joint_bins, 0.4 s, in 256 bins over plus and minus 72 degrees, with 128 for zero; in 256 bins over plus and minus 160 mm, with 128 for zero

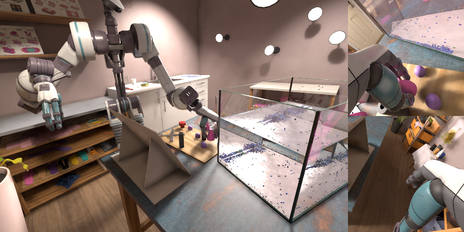R joints -2 44 14 140 38 -87 25, 448 -362 252, 0 0 -100, 100 0 0, 119, tips 21 -14 152, 30 130 154, 6 130 155. L joints 25 20 -16 100 -12 -98 70, 652 323 59, 0 0 -100, -51 -86 0, 32, tips 21 -31 153, 30 -84 155, 6 -83 154. Torso joints 553. Camera 1262 -199 470, -84 42 -34, 47 88 -7

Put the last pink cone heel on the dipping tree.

128 128 128 128 128 128 128 255 128 128 128 128 128 128 128 128 128 132 140 136 127 145 136 112 37 129 125 127 128 130 127 128 129 128 128
